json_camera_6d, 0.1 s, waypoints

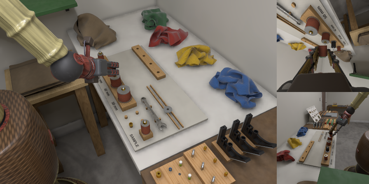R -104 -84 902, 29 -7 95, -96 1 29, 32. Base. Camera 705, -7 -72 -69
{"arm": {"position": [-0.104, -0.084, 0.902], "rotation": [0.026, 0.998, 0.061, -0.957, 0.007, 0.291], "gripper": 0.032}, "base": [0.000, 0.000, 0.000]}

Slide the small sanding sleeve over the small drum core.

{"arm": {"position": [-0.137, -0.139, 0.978], "rotation": [-0.013, 0.894, 0.447, -0.921, -0.185, 0.343], "gripper": 0.029}, "base": [0.000, 0.000, 0.000]}
